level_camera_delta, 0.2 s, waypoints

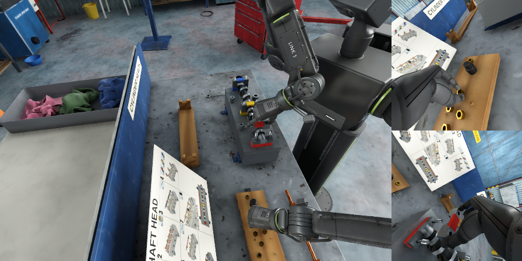R 171 538 516, -7 94 33, -99 -2 -15, 48, tips 13 0 105, 13 82 106, 5 38 53, -9 35 47, -18 36 43. L 136 740 265, -5 100 3, 85 5 -53, 1, tips 13 -30 104, 14 -51 105, 5 -38 53, -8 -35 47, -18 -35 43. Base. Camera 773, -6 73 68, 100 9 0

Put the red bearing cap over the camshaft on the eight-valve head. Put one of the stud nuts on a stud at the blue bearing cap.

R522509494500508499485t500513501i500489502m500500500r500500500l500500500 L499500500500500500499t501489496i501510496m500500500r500499500l501501501 B500500500
